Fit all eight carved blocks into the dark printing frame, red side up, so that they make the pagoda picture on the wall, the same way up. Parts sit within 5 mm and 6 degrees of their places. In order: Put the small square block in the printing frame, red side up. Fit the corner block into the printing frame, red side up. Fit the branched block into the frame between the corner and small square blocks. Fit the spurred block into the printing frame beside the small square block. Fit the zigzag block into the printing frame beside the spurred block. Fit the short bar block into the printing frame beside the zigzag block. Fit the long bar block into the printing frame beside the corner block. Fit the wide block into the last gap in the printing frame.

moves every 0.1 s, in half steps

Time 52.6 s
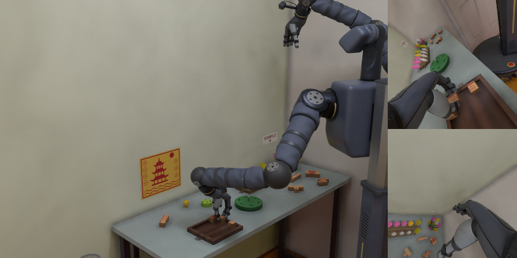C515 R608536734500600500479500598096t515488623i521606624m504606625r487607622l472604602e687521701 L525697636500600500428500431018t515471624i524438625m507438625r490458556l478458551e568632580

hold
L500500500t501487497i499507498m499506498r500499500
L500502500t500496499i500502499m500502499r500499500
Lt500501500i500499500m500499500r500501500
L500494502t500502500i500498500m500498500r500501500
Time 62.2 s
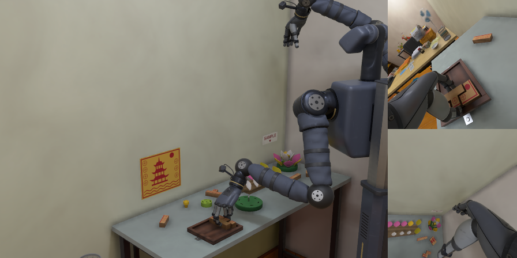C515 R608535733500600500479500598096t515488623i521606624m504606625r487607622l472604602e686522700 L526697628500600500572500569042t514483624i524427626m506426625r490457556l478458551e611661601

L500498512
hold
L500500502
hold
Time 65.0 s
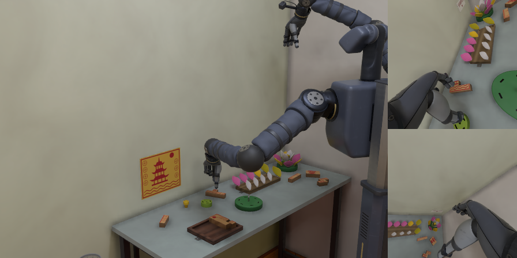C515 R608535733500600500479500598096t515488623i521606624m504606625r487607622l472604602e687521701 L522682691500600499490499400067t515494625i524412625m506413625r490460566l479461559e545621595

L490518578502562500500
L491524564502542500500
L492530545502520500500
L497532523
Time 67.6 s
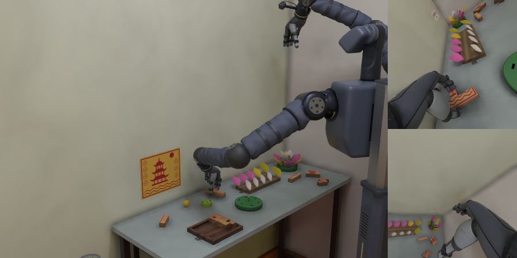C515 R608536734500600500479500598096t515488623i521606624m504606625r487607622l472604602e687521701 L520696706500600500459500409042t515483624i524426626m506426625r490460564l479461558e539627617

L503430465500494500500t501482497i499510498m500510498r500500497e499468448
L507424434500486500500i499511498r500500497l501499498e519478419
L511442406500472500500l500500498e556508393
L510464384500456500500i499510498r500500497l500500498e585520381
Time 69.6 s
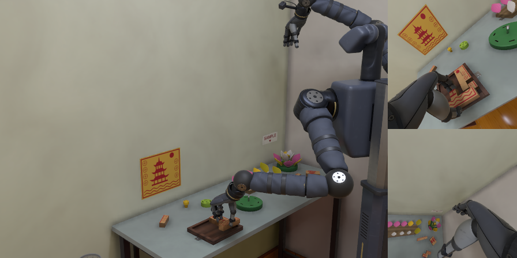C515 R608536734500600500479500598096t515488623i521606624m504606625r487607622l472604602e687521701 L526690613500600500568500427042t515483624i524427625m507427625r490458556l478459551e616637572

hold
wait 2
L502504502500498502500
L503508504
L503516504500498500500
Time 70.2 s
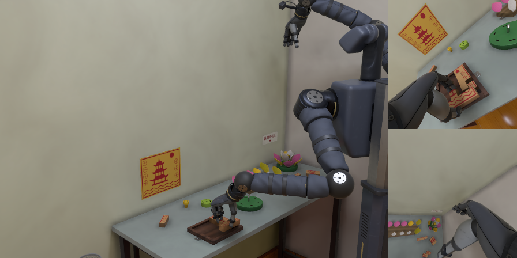C515 R608535734500600500479500598096t515488623i521606624m504606625r487607622l472604602e687521701 L526692614500600500569500428042t515483624i524427625m507427625r490458556l478459551e617638573

L500522502
L495516505
L489504510
L488498514
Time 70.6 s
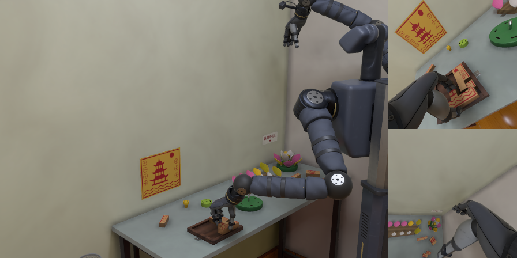C515 R608535734500600500479500598096t515488623i521606624m504606625r487607622l472604602e687521701 L526695614500600500569500428042t515483624i524427625m507427625r490458556l478459551e616640574

L489498512
L493500507
hold
L500510500
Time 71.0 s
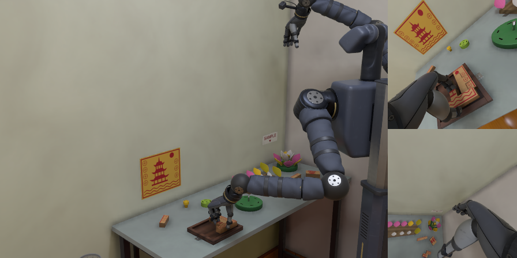C515 R608536734500600500479500598096t515488623i521606624m504606625r487607622l472604602e687521701 L524695617500600500569500428042t515484624i524427625m507427625r490458556l478459551e614640574

L502518500
L504514497
L503506495
L503500495
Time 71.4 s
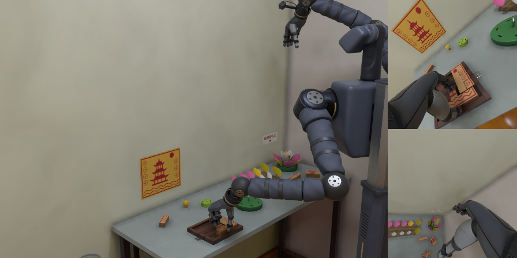C515 R608536734500600500479500598096t515488623i521606624m504606625r487607622l472604602e687521701 L524697616500600500569500428042t515484624i524427625m507427625r490458556l478459551e614641575

hold
hold
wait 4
L502498498
hold
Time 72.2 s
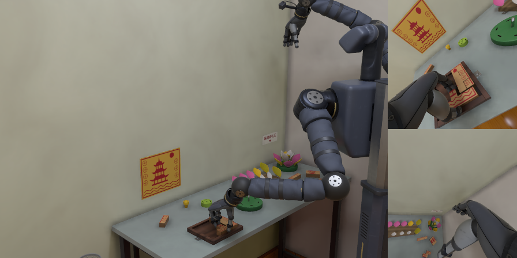C515 R608536734500600500480500598096t515488623i521606624m504606625r487607622l472604602e687521701 L524697616500600500569500428042t515483624i524427625m507427626r490458556l478459551e615641575

hold
L502502498t500486498i500507499m499508498r500499500
Lt500495500i500502500m500503500
Lt500501500i500499500m500499500r500501500
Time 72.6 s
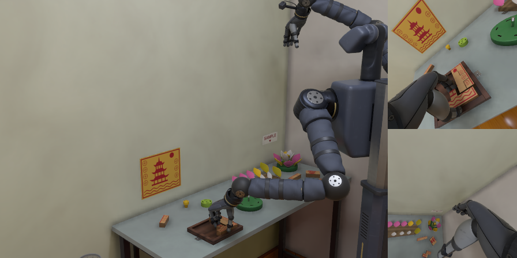C515 R608536734500600500480500598096t515488623i521606624m504606625r487607622l472604602e687521701 L524697616500600500569500428043t515484625i524426626m506426626r490457556l478459551e615641575

L502494500t500502500i500498500m500498500r500501500
L504476501t500503500i500497500m500497500
L507454505t500504500i500496500m500496500
L520438528500504500500t500511500i500488500m500488500r500500503l500500503e507488491
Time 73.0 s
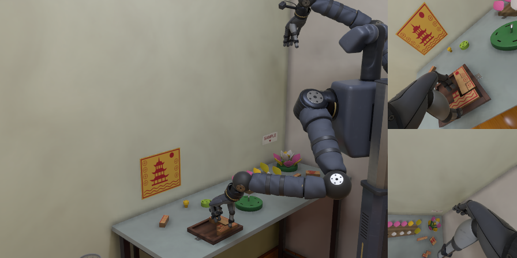C515 R608536733500600500479500598096t515488623i521606624m504606625r487607622l472604602e687521701 L525693616500600500569500428049t515487625i524423626m507423626r490458556l478459551e615639573

L536434556500512500500t500508500r500501503l500501503
L551450580500524500500m500492499r500501507l501502506
L563470592500536500500l500501504
L566484598500552500500l500500503
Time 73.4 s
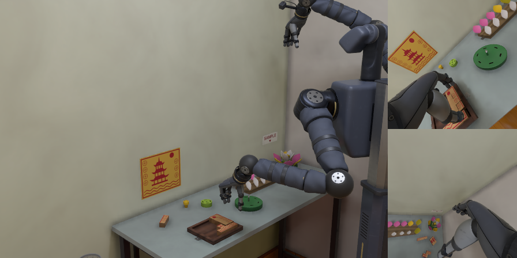C515 R608536734500600500479500598096t515488623i521606624m504606625r487607622l472604602e686521701 L536682632499600499556500417068t515494625i524412626m507412625r490460562l478460556e616638572

L568494600502568498500r500500502l500500502
L568500600502578498500r500500502e433502497
L570500599502584498500t500499500r500500502
L572500599500586500500l501500501
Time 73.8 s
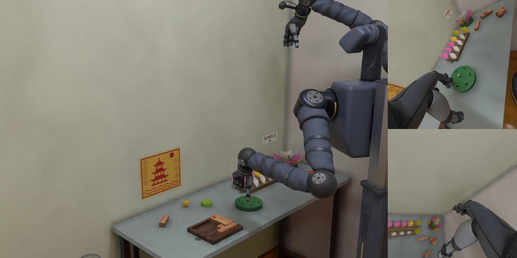C515 R608535733500600500479500598096t515488623i521606624m504606625r487607622l472604602e687521701 L553681655500600500496500400068t515494625i524412626m507412625r490460565l478460558e603638572

L574500597500586500500r500500501
L578500594502586498500
L579500594502586498500e376520569
L581500592502586498500e378522593
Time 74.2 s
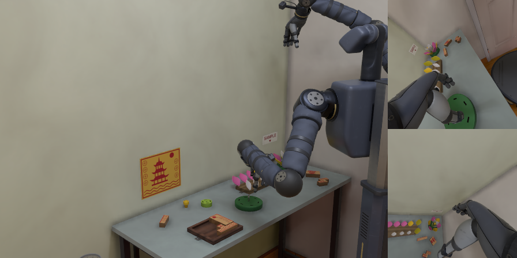C515 R608535733500600500479500598096t515488623i521606624m504606625r487607622l472604602e687521701 L570681675500600500437500422067t515494625i524412626m507412625r490460566l479460559e578640581

L581500590502586498500l500501501e381520615
L582500586502584500500e395520633
L584498581500582500500e419522648
L585498577500582500500e451526660
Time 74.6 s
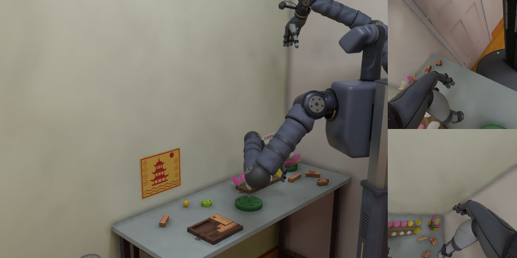C515 R608535734500600500480500598096t515488623i521606624m504606625r487607622l472604602e686522700 L588681693499600499404499474067t515494625i524412626m507412625r490460566l479461560e556645609

L587498575500582498500e485532668
L591500574502582498500e515536671
L597498576502584498500e522516677
L603498571502586498500e518484679
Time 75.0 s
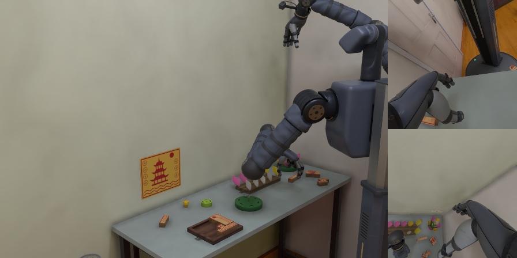C515 R608536734500600500479500598096t515488623i521606624m504606625r487607622l472604602e686522700 L606681706500600500404500528067t515494625i524412626m507412625r490460566l479461560e557651646

L602498565500584500500e526460676
L603498561500582500500e543448670
L605498560500578498500e562438661
L605502560500568498500e580434644
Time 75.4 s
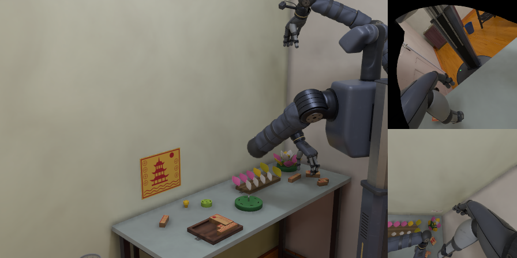C515 R608536734500600500480500598096t515488623i521606624m504606625r487607622l472604602e686521701 L632681722500600499443501582067t515494625i524412626m507412625r490460566l479461560e567640683

L603506561502554500500e599442620
L599514557502538500500e604446593
L590524552502524500500e602454569
L564532540502512500500e582476539
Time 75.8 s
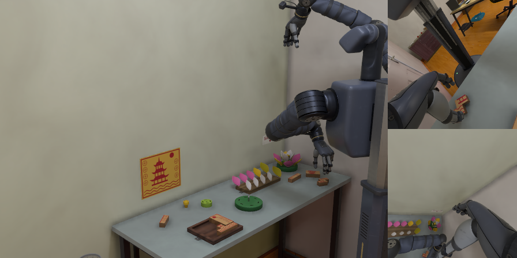C515 R609535734500600500480500598096t515488623i521606624m504606625r487607622l472604602e687521701 L652685733499600500467500594067t515494625i524412626m507412625r490460566l479461560e589628705

L537536521e552498513
L515530510
L502518502
L498508500
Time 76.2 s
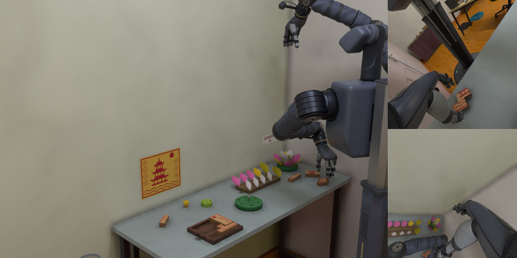C515 R608536734500600500479500598096t515488623i521606624m504606625r487607622l472604602e686521701 L655690735500600500467500594067t515494625i524412626m507412625r490460566l479461560e597628706

hold
hold
L500518498t500499500i500502500m500503500
L500534498t500496500i500504500m500505500
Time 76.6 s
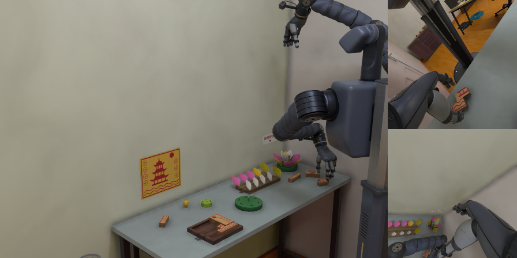C515 R608536734500600500479500598096t515488623i521606624m504606625r487607622l472604602e687521701 L655693735500600500467500594066t515494625i524413626m507413625r490460566l479461560e597629706

L500536498m500505500
L500530500t500496500i500504500m500505500
L500522500t500497500i500504500m500505500
L500512500t500496500i500505500m500505500
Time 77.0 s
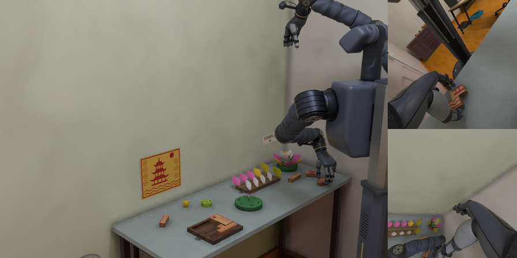C515 R609536734500600500480500598096t515488623i521606624m504606625r487607622l472604602e687521701 L655699735500600500467500594055t515489625i524418626m506420625r490460566l479461560e600631705

L500506500i500505500m500505500
Lt500496500i500505500m500505500
Lt500496500i500505500m500505500
Lt500496500i500506500m500505500
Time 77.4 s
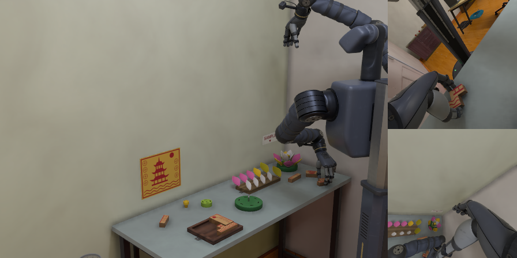C515 R608536734500600500479500598096t515488623i521606624m504606625r487607622l472604602e687521701 L655700735500600500467500594046t515485625i524425626m506425625r490460566l479461560e600631705

Lt500496500i500506500m500505500
L500494500t500500499i500501500m500501500
L500474500t500492499i499503499m500502499r500500499l500499499
L495450497t501485498i499505499m500505498r500500497l501500497
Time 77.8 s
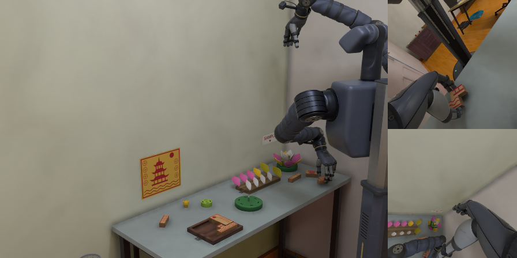C515 R608536734500600500479500598096t515488623i521606624m504606625r487607622l472604602e687521701 L655696735500600500467500594044t515485624i524427626m507426625r490460566l479461559e599631705

L479430481500498500500t501481497i499508498m499508497
L461422463500496500500r500500497l501500497e416486489
L433440440500484500500t501482497i499510498m500510498r500500497l501500497e386496467
L414466421498472500500m500509498e368508437
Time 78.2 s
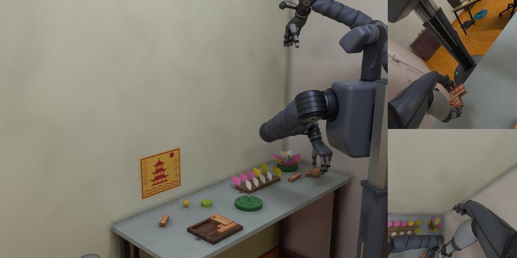C515 R609536734500600500479500598096t515488623i521606624m504606625r487607622l472604602e687522701 L644682726500600501460499591042t515484624i524427625m506427625r490460562l479461555e582629702

L405486412498456498500r500500497l500500498e360514408
L405494412498440498500r500500497l500500498e361508386
L405498410498426500500e364494361
L407500410498418500500r500499497l500499498e371476342
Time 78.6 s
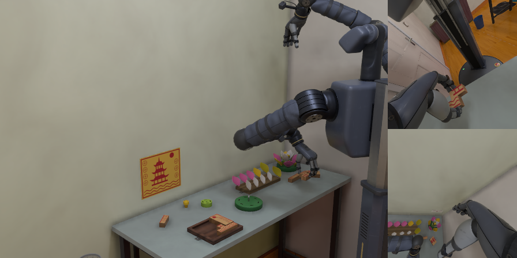C515 R608536734500600500479500598096t515488623i521606624m504606625r487607622l472604602e687521701 L626681709500600501427499569042t515484624i524427625m506427625r490460559l479461553e551630678

L407500412498416500500e386454328
L405500412500414500500e403422322
L405500412500414500500e419384321
L405500412500414500500r499499499l500499499
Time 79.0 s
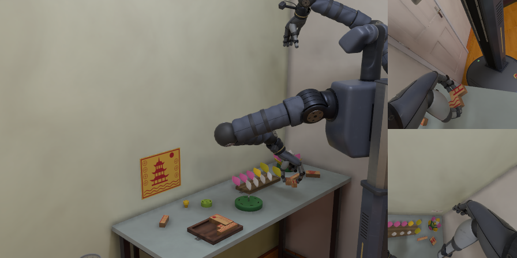C515 R608536733500600500479500598096t515488623i521606624m504606625r487607622l472604602e686522701 L603681688500600500400500503042t515484624i524427625m506427625r490459557l479460552e530614641

L405500412500412500500
L408500416500416500500
L424498434500432500500r500498499l500499500
L443498451500448500500
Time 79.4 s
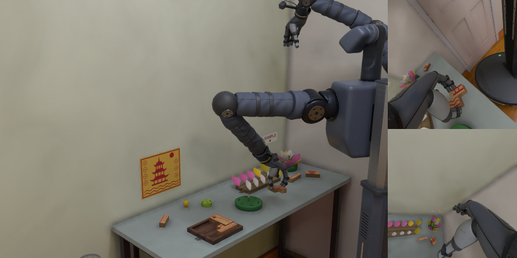C515 R608535733500600500479500598096t515488623i521606624m504606625r487607622l472604602e686521701 L586681671500600500414500449042t515484624i524427625m506427625r490458556l478459551e527580619

L452500460500456500500
L452500460500460500500e520454457
L452500460500462502500
L456500462500464502500
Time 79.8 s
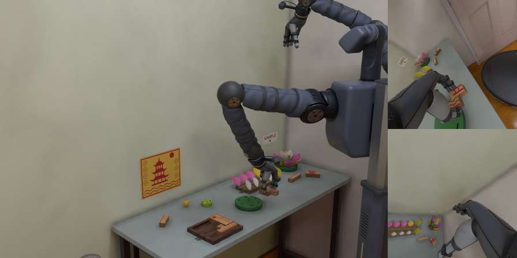C515 R608536734500600500480500598096t515488623i521606624m504606625r487607622l472604602e687521701 L575681663500600500433500426042t515484624i524427625m506427625r490457556l478458551e531569610

L460500461500464500500
L463500463500464500500
L458500459500462500500
L438500442498444500500
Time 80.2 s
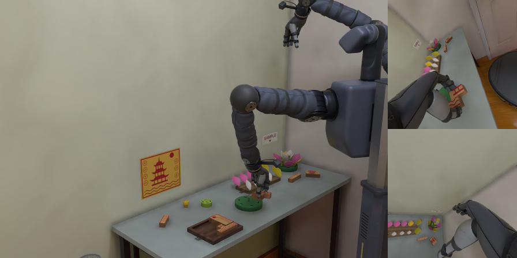C515 R608536734500600500479500598096t515488623i521606624m504606625r487607622l472604602e686521701 L566681655500600500458500409042t515484624i524427625m506427625r490457556l478458551e541569590

L419500422500424500500
L411500411500414500500
L409500412500414500500
L405498412498416500500
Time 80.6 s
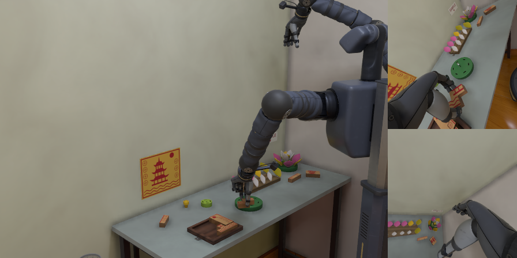C515 R609535733500600500479500598096t515488623i521606624m504606625r487607622l472604602e686521701 L546681636500600500520500402042t515484624i524427625m506427625r490457556l478458551e563570568

L405500414498420500500
L405502414500432502500
L405506414500446502500
L410512415498462502500
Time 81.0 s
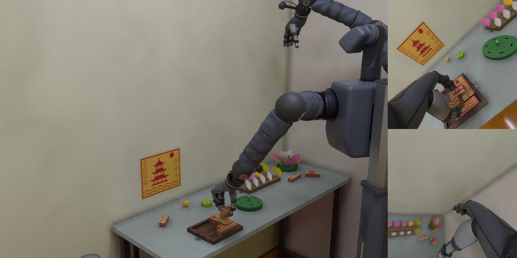C515 R608536734500600500479500598096t515488623i521606624m504606625r487607622l472604602e686521701 L528682620500600500560500420042t515484624i524427625m506427625r490457556l478458551e573571563

L419522426498476500500
L442532447500488500500e499546494
L468536470e497542496
L486526488498500502500
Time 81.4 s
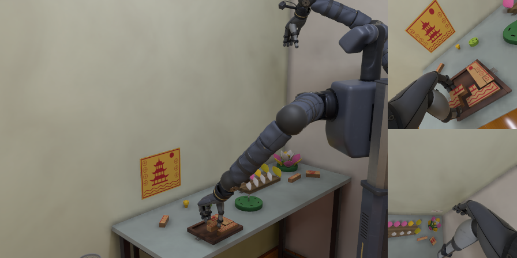C515 R608536734500600500479500598096t515488623i521606624m504606625r487607622l472604602e686522701 L514689608500600500569500427042t515484624i524427625m506427625r490457556l478458551e574580561

L497514496
L502506502
hold
L500500500
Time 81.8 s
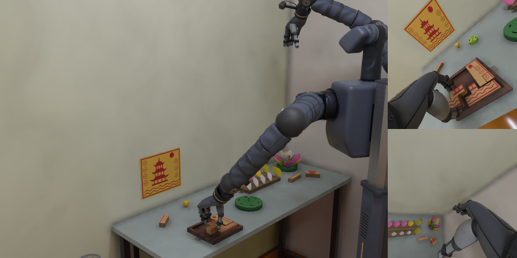C515 R608535734500600500480500598096t515488623i521606624m504606625r487607622l472604602e686522701 L514690607500600500569500427042t515484624i524427625m506427625r490457556l478458551e573582561

hold
hold
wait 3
L500498502
hold
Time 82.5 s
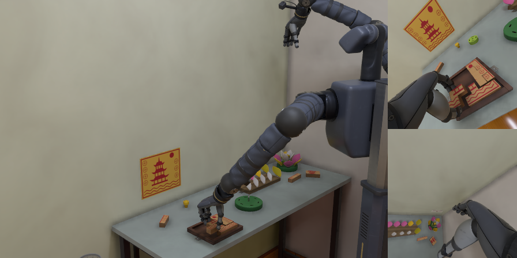C515 R608536734500600500479500598096t515488623i521606624m504606625r487607622l472604602e686522701 L514690607500600500568500427042t515484624i524427625m506427625r490457556l478458551e573582561

L500500502
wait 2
L498506502
L498512502
L500518502
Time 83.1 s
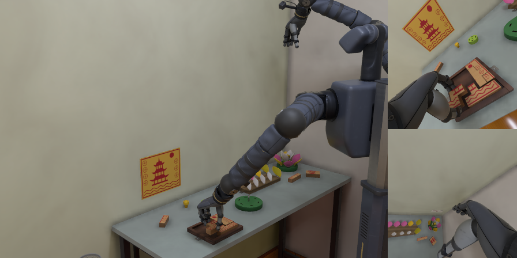C515 R608536734500600500479500598096t515488623i521606624m504606625r487607622l472604602e686522701 L514692608500600500568500427042t515484624i524427625m506427625r490457556l478458551e572583561

L502522502
L509514509
L516504516
L514500512
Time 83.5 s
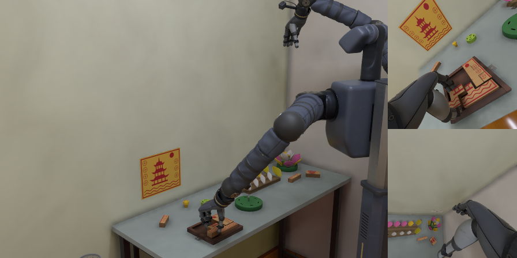C515 R608535733500600500479500598096t515488623i521606624m504606625r487607622l472604602e686522701 L516695610500600500568500427042t515484624i524427625m506427625r490457556l478458551e572585562

hold
L502508502
L502516500
L504512497
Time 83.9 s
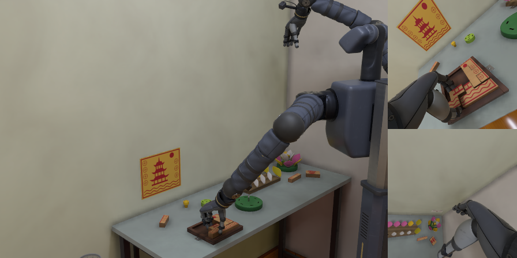C515 R608535733500600500479500598096t515488623i521606624m504606625r487607622l472604602e686522701 L516696610500600500569500427042t514484624i524427625m506427625r490457556l478458551e572587562

L507504493
hold
hold
hold
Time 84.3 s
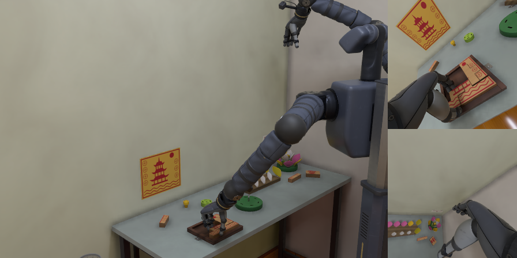C515 R608535734500600500479500598096t515488623i521606624m504606625r487607622l472604602e686522701 L517697609500600500568500427042t514484624i524427625m506427625r490457556l478458551e573588561

hold
L502500500t501491499i500504500m500505499
L502502500t500499500i500500501m500501500
L502500500t500502500i500499500m500499500
L500494500t500503500i500498500m500497500
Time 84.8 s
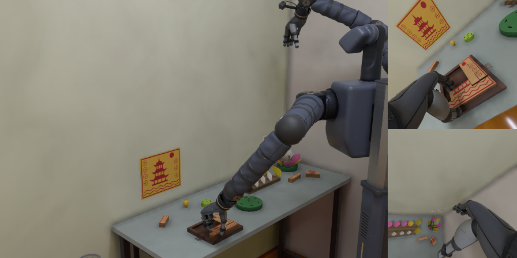C515 R608536734500600500480500598096t515488623i521606624m504606625r487607622l472604602e686522701 L517698609500600500569500427044t514485624i524426626m506426626r490457556l478458551e573588561

L500476500t500504500i500497499m500496500
L494456503500498500500t500506500i500492500m500492500r500501502l500501501
L476438513500494500500t501503500r500504503l500500503
L451432527500488500500i500495500r500501505l500501504
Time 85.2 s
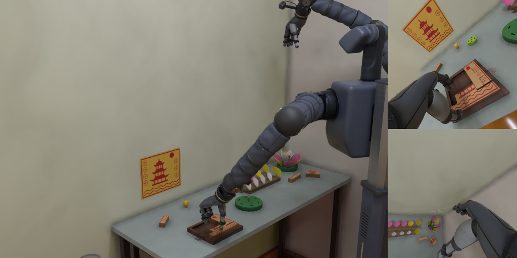C515 R608535733500600500479500598096t515488623i521606624m504606625r487607622l472604602e686522701 L516691610500600500569500428055t514490624i524420626m506420626r490458557l478459552e571579562

L425448541500476500500r500501503l501503504
L406468551500464500500t500499500r500499505l501502505e386434594
L401484556500460500500r500501505e375442622
L405496557502460500500e389460632
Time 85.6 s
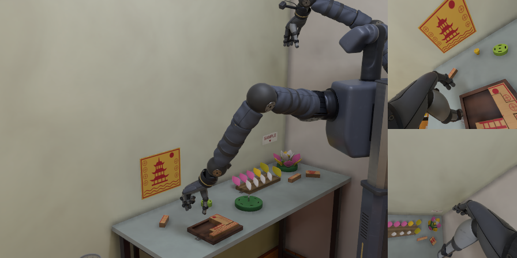C515 R608535733500600500479500598096t515488623i521606624m504606625r487607622l472604602e687521701 L496680620500600500584500446058t515490624i524417626m506417626r490459563l478461558e549565581

L422502547500466500500r500500502l500500502
L440504534500472502500r500500501
L447502527500476502500r500500501
L447500525500478502500
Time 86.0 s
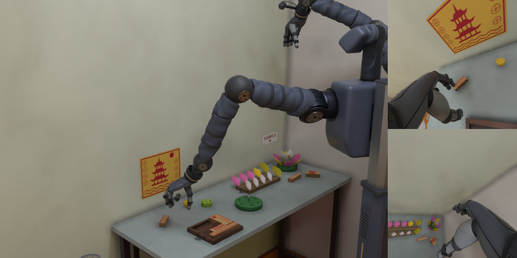C515 R608536734500600500480500598096t515488623i521606624m504606625r487607622l472604602e687521701 L482681629501600500594500467057t515489624i524417626m506417626r490460566l478461560e536563601

L451506525500482502500l501500500
L455512526500486500500
L457516524498488500500
L461518522498490500500
